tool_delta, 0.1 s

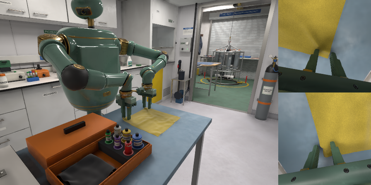R -72 375 782, -1 100 0, 78 1 -63, 29. L 50 375 933, 0 100 -1, -80 1 60, 30. Base. Camera 391, 0 29 96, 100 0 0

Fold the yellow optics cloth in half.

R499500502 L499500502 B500500500
